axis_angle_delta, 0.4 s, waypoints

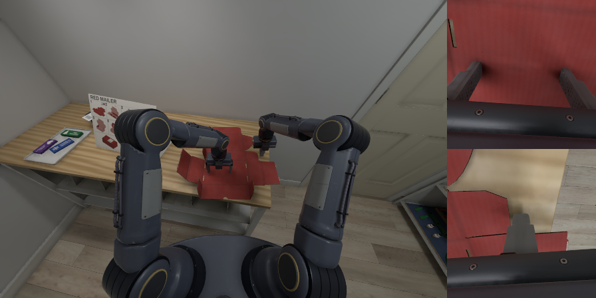R 576 -214 28, 0 -5 -100, -1 -100 5, 0. L 476 19 15, 0 0 -100, -1 -100 0, 100. Base. Head 0 49. Camera 50 -1 669, 66 0 -75, 0 -100 0

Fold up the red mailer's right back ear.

right position: 0.0 0.6 -1.7
left position: 0.0 0.0 -0.9; rotation: -0.05 0.68 0.73 0.2; gripper: 10.0
base: 0.0 0.0 0.0
